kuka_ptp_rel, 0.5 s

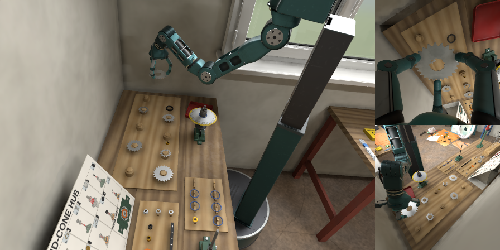R joints -7 37 89 -19 -91 -155, 607 25 248, -1 0 -100, -91 41 1, 81, tips 0 -48 152, 43 25 153, -42 24 153. Torso joints 728. Base. Camera -55 1000 914, 31 -69 -66, -86 -49 11

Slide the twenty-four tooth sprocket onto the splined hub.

PTP_REL {A1 0.01, A2 0.17, A3 -0.53, A4 0.01, A5 0.27, A6 0.09}
GRIP(65.8)
SET_base({forward -142.9, left -1.8, turn_left 1.55})
